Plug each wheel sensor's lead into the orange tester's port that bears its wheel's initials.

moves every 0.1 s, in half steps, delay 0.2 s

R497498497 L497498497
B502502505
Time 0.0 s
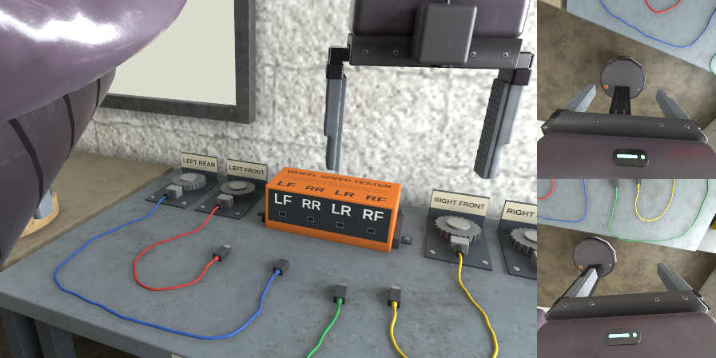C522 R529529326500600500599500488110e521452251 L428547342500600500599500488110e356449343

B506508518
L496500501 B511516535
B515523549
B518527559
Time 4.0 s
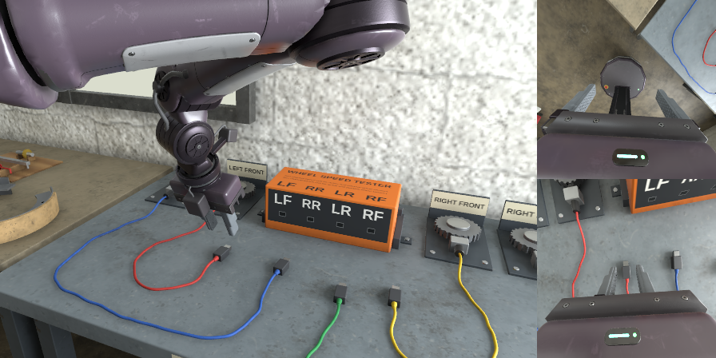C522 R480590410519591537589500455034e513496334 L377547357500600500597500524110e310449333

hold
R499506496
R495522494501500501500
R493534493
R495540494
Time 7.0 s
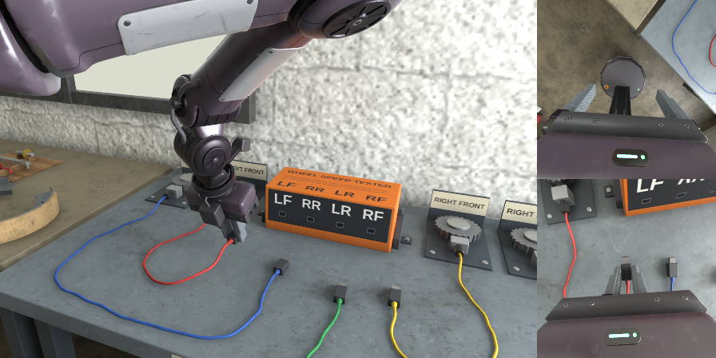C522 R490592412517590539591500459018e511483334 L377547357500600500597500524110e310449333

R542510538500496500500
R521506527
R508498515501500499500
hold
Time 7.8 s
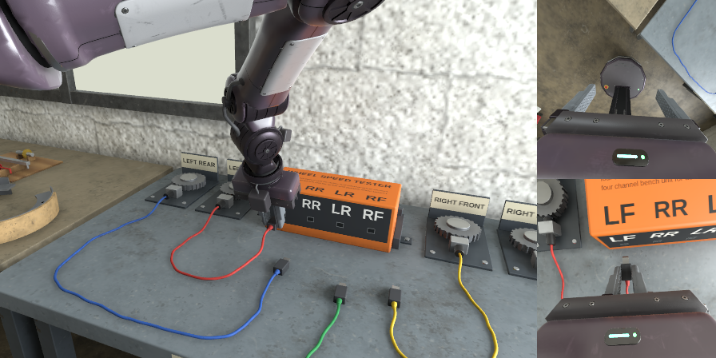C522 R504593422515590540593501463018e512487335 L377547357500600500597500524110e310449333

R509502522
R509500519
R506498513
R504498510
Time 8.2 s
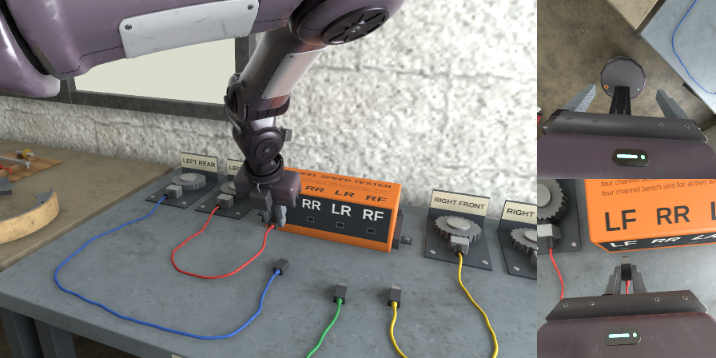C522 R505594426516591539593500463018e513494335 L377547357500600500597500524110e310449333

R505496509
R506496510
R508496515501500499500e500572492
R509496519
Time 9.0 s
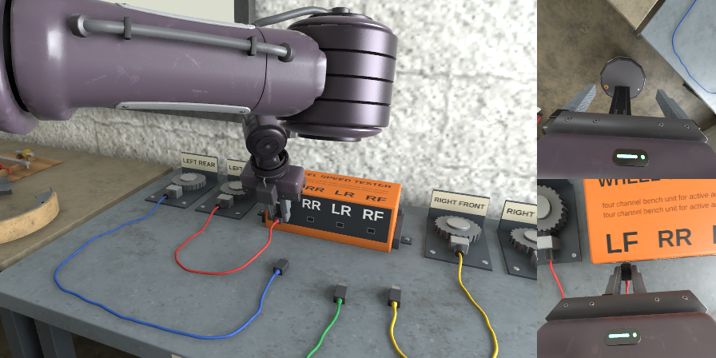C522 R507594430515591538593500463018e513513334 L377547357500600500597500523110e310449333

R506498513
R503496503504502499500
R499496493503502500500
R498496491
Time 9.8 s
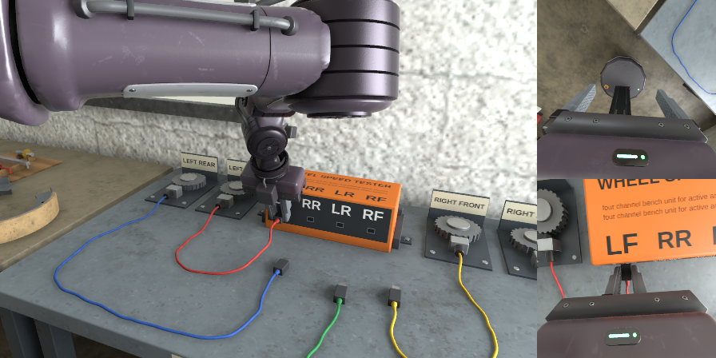C522 R507594430516591539593500463018e514508334 L377547357500600500597500524110e310449333

hold
hold
R499496493
R502494493
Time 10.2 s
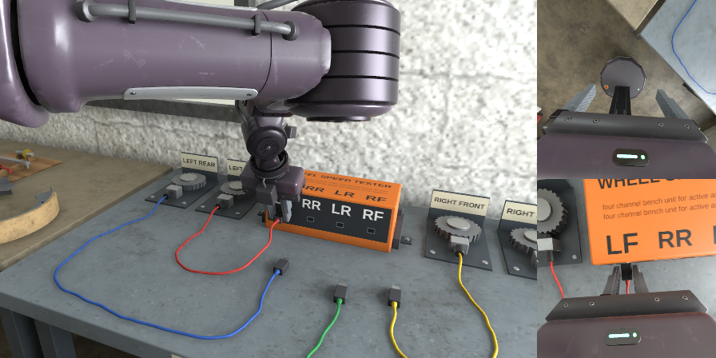C522 R507594430516591539593500463034e514507334 L377547357500600500597500524110e310449333

R499480487
R491464478
R486456457
R487458434
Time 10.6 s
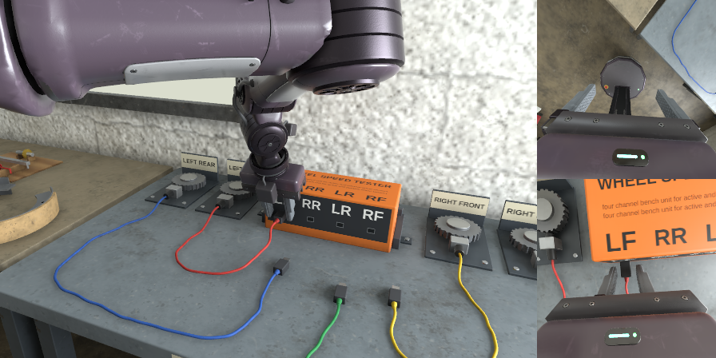C522 R506591428516591539593499463034e513494335 L377547357500600500597500524110e310449333

R494472415500502500500
R501492402500504500500e479422465
R505508410500504500500
R509518425499504501500
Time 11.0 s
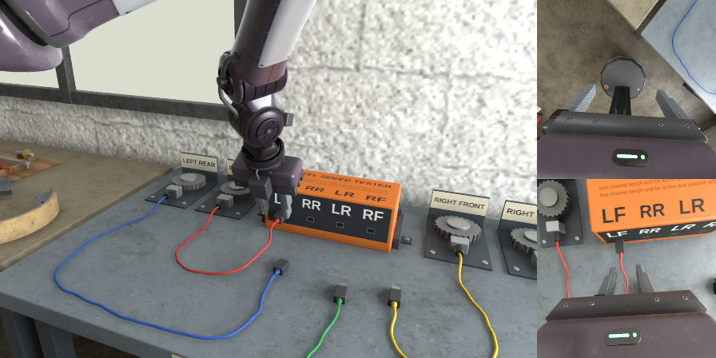C522 R505585408517590539592500461034e508472329 L377547357500600500597500524110e310449333

R506522452
R503520476500500500500
R501514489
hold
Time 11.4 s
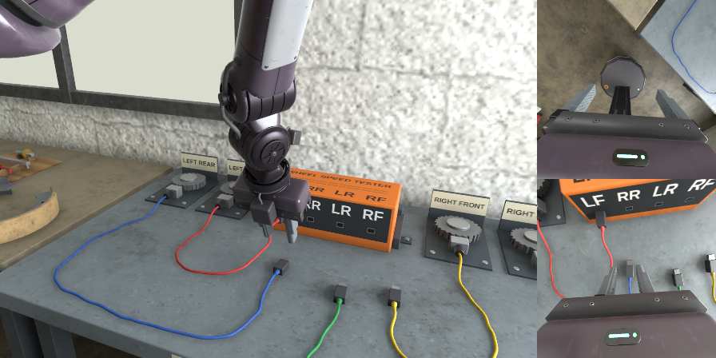C522 R507590400517591539591500459034e507468326 L377547357500600500597500524110e310449333

hold
hold
R500514497500504500500
R503532495500506500500
R502542493497506500500
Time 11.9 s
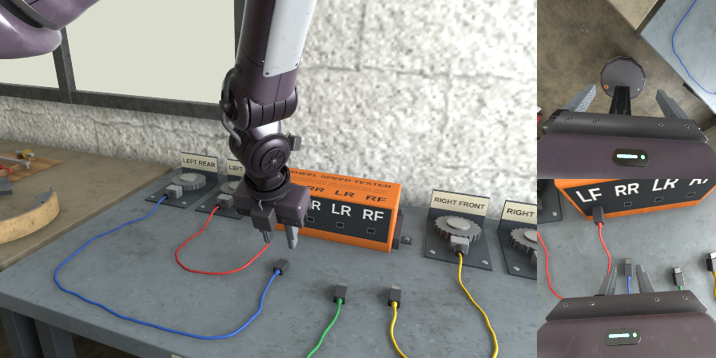C522 R507591399517591538591500458034e508469326 L377547357500600500597500524110e310449333

R499542496497506500500
R500532497500504500500
R497522497
R497512497
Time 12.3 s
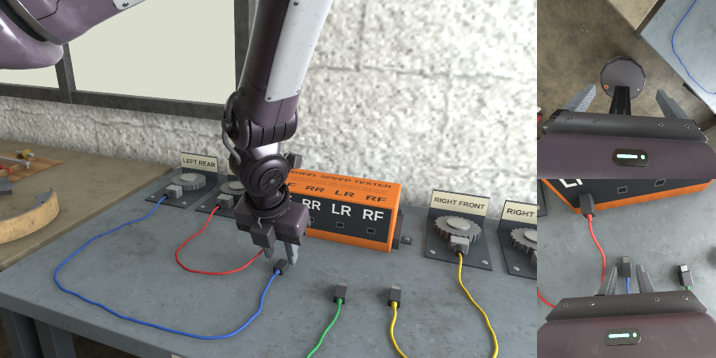C522 R507600399519591536589500455034e510477329 L377547357500600500597500524110e310449333

R499506499501500499466
R499504499
hold
R500500497
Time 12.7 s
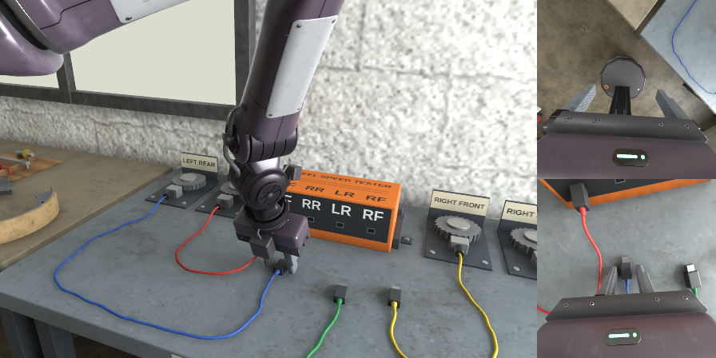C522 R507603399519591537589500455034e511479330 L377547357500600500597500524110e310449333

hold
hold
hold
hold
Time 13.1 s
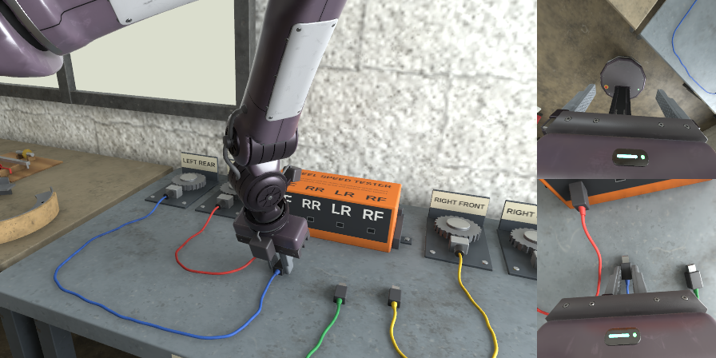C522 R507603399519591537589500455018e511479330 L377547357500600500597500524110e310449333

R506480498
R517460501
R538448506500496500500
R562450509500492500500e484458491
R580466517501490501500e490478498
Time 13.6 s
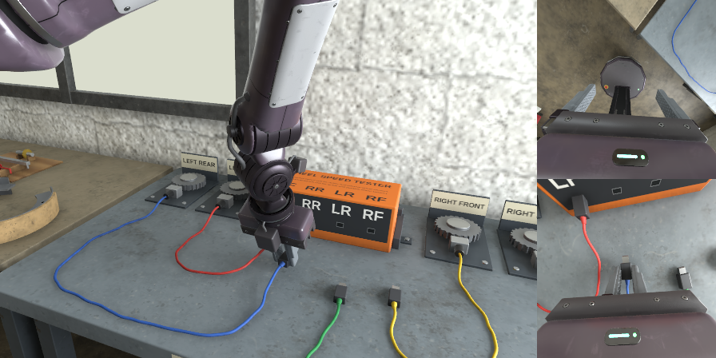C522 R512596400519591537590499456018e509473328 L377547357500600500597500524110e310449333

R584488525503490500500e502508506
R565504534501492499500
R543512537501494499500
R521506527
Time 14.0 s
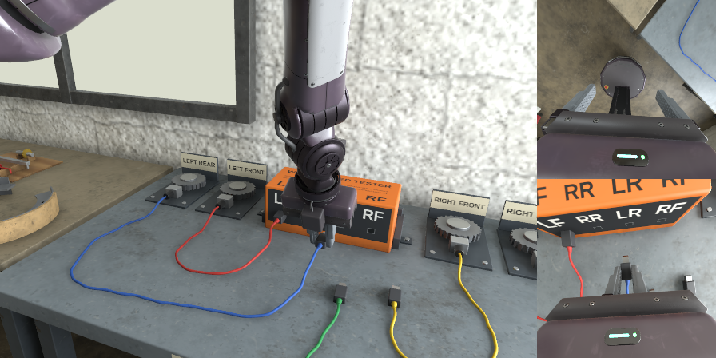C522 R528593405516591539593500462018e509473328 L377547357500600500597500524110e310449333

R506498513
R501494504
hold
hold
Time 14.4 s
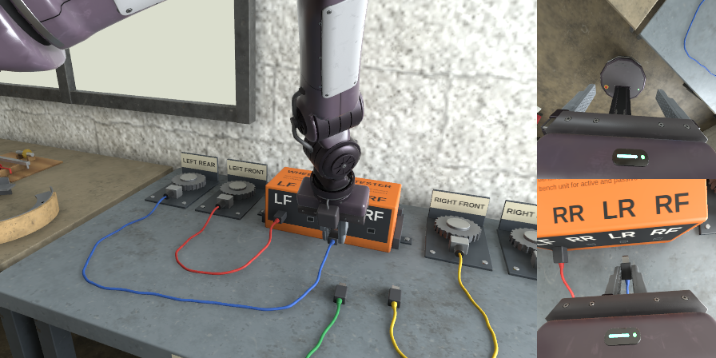C522 R532594410516590540593500463018e510476330 L377547357500600500597500524110e310449333

hold
hold
R501498510497500500500
R506498522496502501500
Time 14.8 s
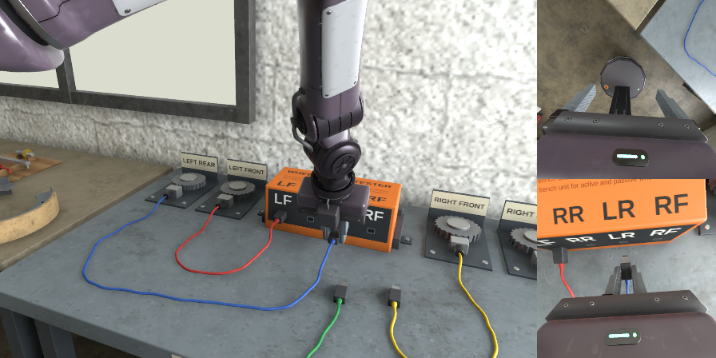C522 R532594410516591539593500463018e510477330 L377547357500600500597500524110e310449333

R507498520497502503500
R506500516
R505498512
R504496510
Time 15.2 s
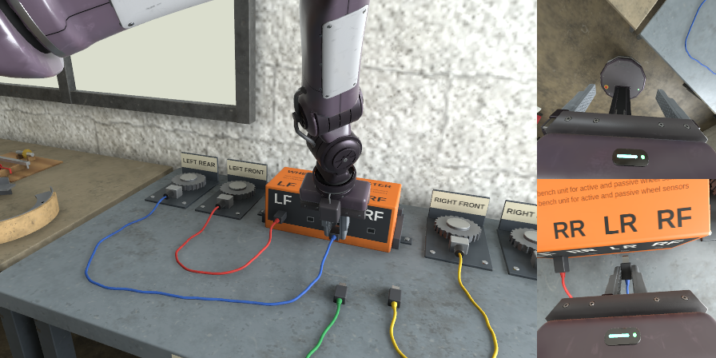C522 R533595415515592537593500463018e511481332 L377547357500600500597500524110e310449333

R505494512
R505496514
R507498520501500499500
R509498522503500497500
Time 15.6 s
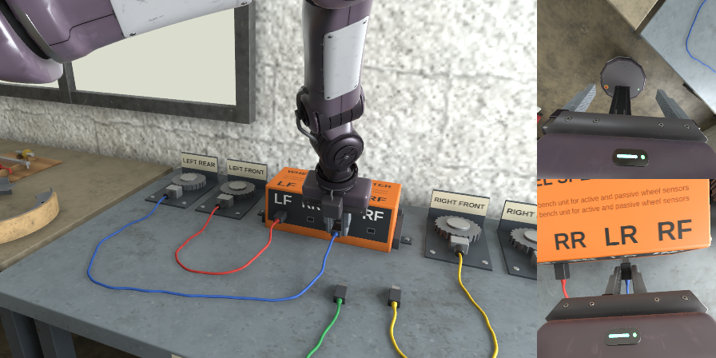C522 R535594418515592537593500463018e512484332 L377547357500600500597500524110e310449333

R509498519
R507498517
R506498513504500499500
R505498512
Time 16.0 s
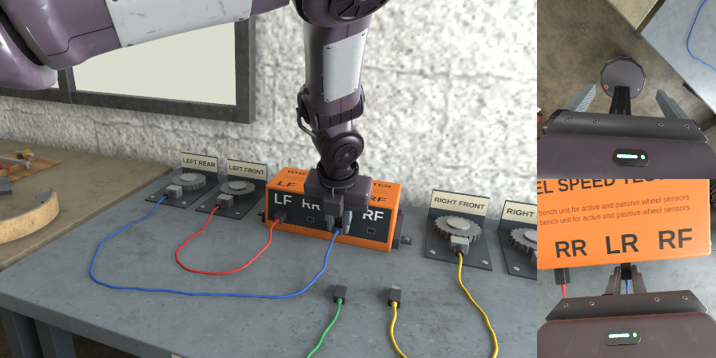C522 R535594419515592537593500463018e512487333 L377547357500600500597500523110e310449333

R501498501
R496496493501500499500
R495496491
R495496491
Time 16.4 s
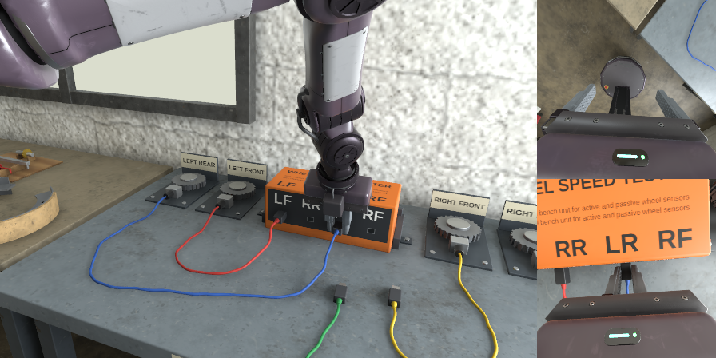C522 R535594419515592537593500463018e512485333 L377547357500600500597500524110e310449333

hold
hold
R496496493499500501516
hold
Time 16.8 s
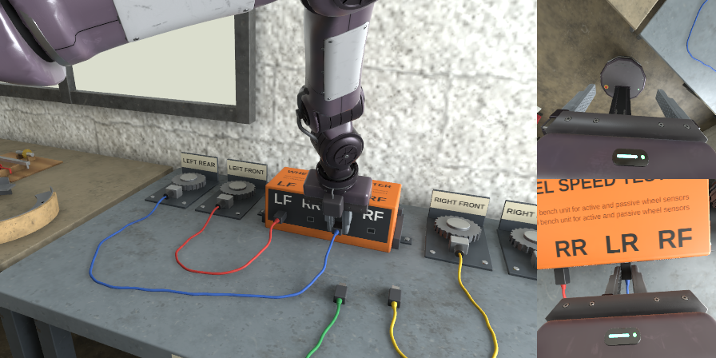C522 R535594419515591538593500463018e512484333 L377547357500600500597500524110e310449333

R495496491500500500500
hold
hold
hold
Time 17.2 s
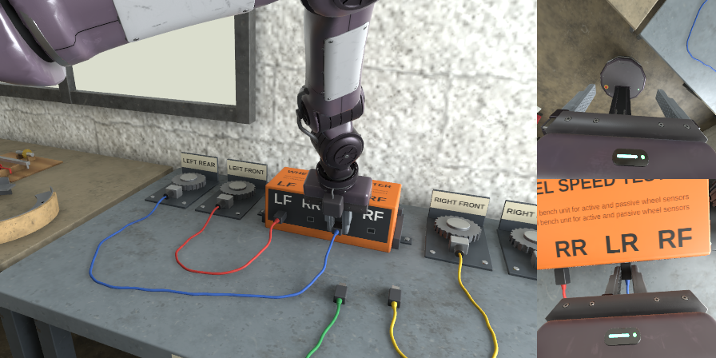C522 R535594418515592537593500463034e512484332 L377547357500600500597500524110e310449333

R500496497
R498484491
R493468480
R487458458501498499500
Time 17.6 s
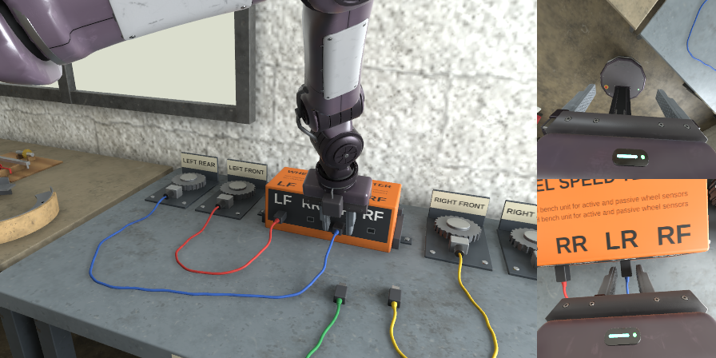C522 R534592417515592537593500463034e511483332 L377547357500600500597500524110e310449333

R483458435501496499500e478428472
R482470417501494501500
R487486410501494501500
R490498410501494499500
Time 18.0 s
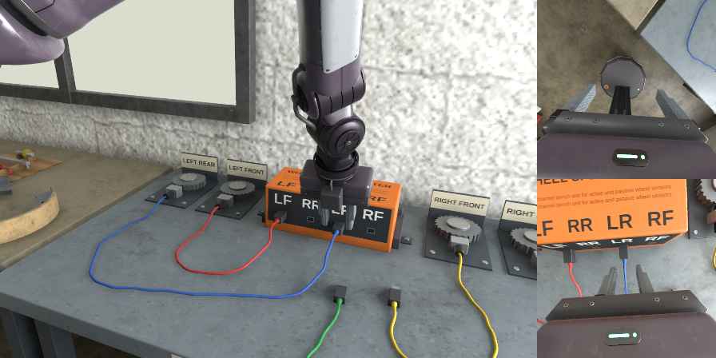C522 R531585404514591538594500465034e507468325 L377547357500600500597500524110e310449332

R492506410501494499500
R495512422501494501500
R496516439
R495516461500498500500
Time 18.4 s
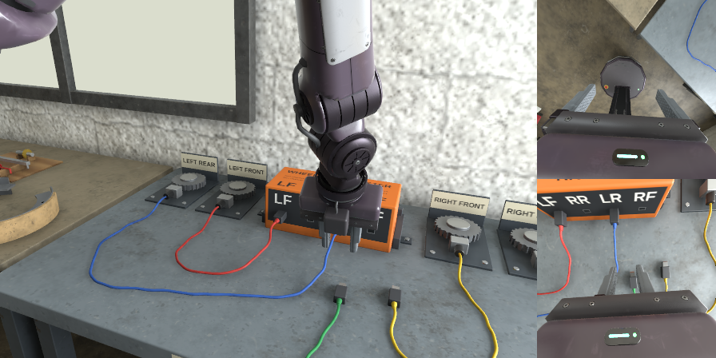C522 R530586386513591540595500469034e504461318 L377547357500600500597500524110e310449333

R497514481e502504509
R499508493
R500502497
hold
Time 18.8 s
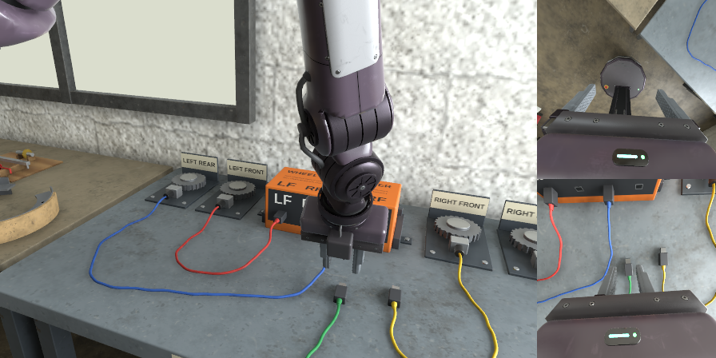C522 R530590381512591540596500470034e504461318 L377547357500600500597500524110e310449333

hold
R500514497
R503532497
R504542499
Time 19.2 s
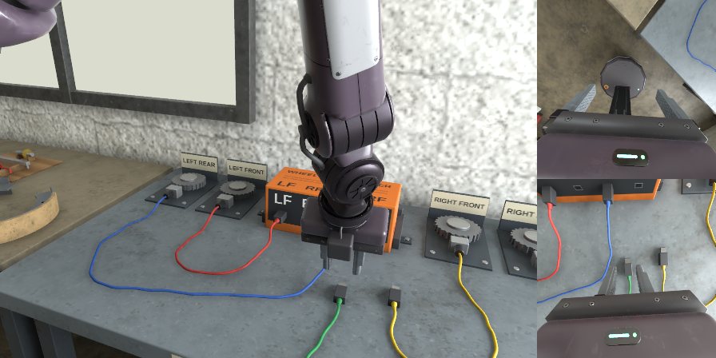C522 R530591380512591540595500470034e505462318 L377547357500600500597500524110e310449333

R501542499
R499534499
R497524497
R500512497
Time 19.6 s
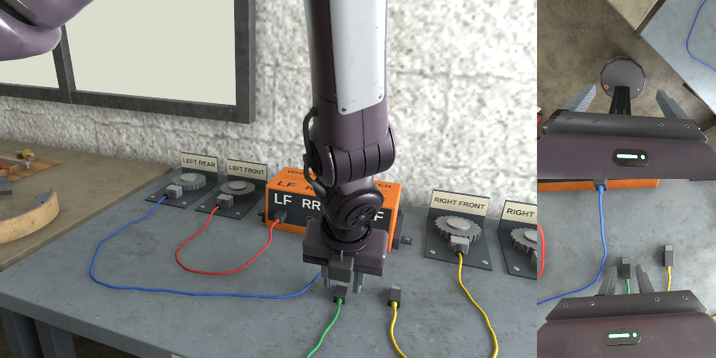C522 R531600381512591540596500470034e508469321 L377547357500600500597500524110e310449333

R499506499501498499466
R499502499
R499502499500500500500
hold
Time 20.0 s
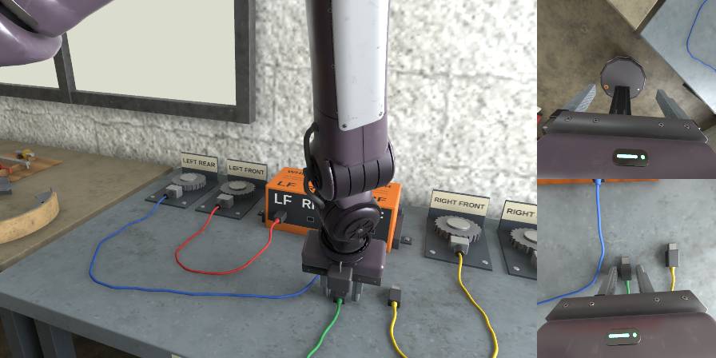C522 R531603381512590541596500471028e509471322 L377547357500600500597500524110e310449333

hold
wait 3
R494482505
R488464516
R475452535500504500500
